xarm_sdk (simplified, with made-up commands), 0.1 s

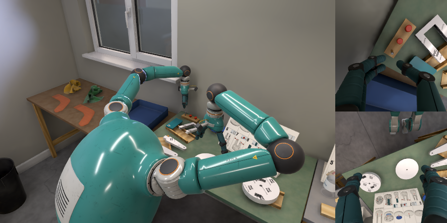R 342 -146 256, 0 0 -100, 0 100 0, 126, tips 0 -75 146, 12 74 147, -12 74 147. L 626 390 100, 0 -2 -100, -67 -74 2, 23, tips 0 20 145, 12 -20 147, -12 -20 147. Base. Camera -197 -643 855, 47 71 -52, 83 -56 -2
right.set_servo_cartesian([341.7, -145.9, 256.1, 179.9, 0.0, -180.0])
right.set_gripper_position(850)
right.move_thumb(0.0, -74.9, 145.6)
right.move_index(11.5, 73.6, 146.7)
right.move_middle(-11.5, 73.6, 146.7)
left.set_servo_cartesian([626.1, 390.5, 100.4, 179.0, -0.7, -42.2])
left.set_gripper_position(154)
left.move_thumb(0.0, 20.4, 145.2)
left.move_index(11.5, -19.6, 146.5)
left.move_middle(-11.5, -19.6, 146.5)
base.move(0.0, 0.0, 0.0)

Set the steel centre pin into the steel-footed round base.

left.set_servo_cartesian([630.4, 395.3, 95.7, 179.3, -0.3, -43.4])
left.set_gripper_position(158)
left.move_thumb(0.0, 20.7, 145.3)
left.move_index(11.5, -20.0, 146.4)
left.move_middle(-11.5, -20.0, 146.4)
